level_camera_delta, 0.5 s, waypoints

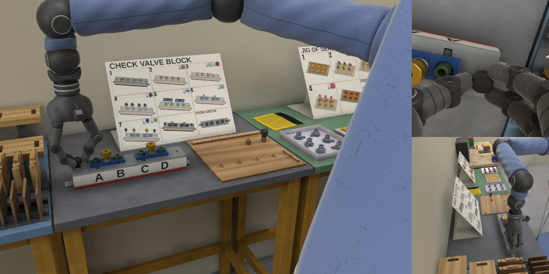R -343 440 889, 0 100 1, -86 0 -51, 14, tips 0 -20 176, 15 18 178, -15 16 178. Camera 520, 0 39 92, 100 0 0

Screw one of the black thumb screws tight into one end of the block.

R501501496500608500498t500500500i500501499m500501499
